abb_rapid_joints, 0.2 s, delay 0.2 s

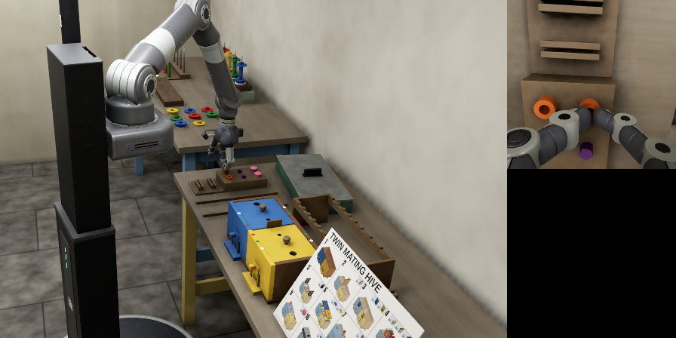R joints -38 64 -9 92 11 29 -70, 539 292 76, 0 0 -100, 17 99 0, 1, tips 0 -12 176, 30 109 169, 0 11 179, -30 110 169. Torso joints 931. Base. Camera -470 -1529 1083, 48 76 -44, 86 -50 6
MoveAbsJ [-38.1,63.8,-8.7,92.4,11.0,29.3,-70.2], vmax, fine, tool0;
g_MoveTo 0.6;
Set_thumb [0.0,-12.5,176.3];
Set_index [30.3,108.8,168.9];
Set_middle [0.0,11.4,178.6];
Set_ring [-30.3,109.9,169.0];
Set_torso [930.9];
Set_base [0.0,0.0,0.0];

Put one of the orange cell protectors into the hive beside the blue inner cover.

MoveAbsJ [-37.3,54.6,-9.4,99.1,8.5,31.9,-71.4], vmax, fine, tool0;
g_MoveTo 0.0;
Set_thumb [0.0,2.5,169.0];
Set_index [30.3,97.6,174.9];
Set_middle [0.0,-11.7,166.9];
Set_ring [-30.3,107.8,170.1];
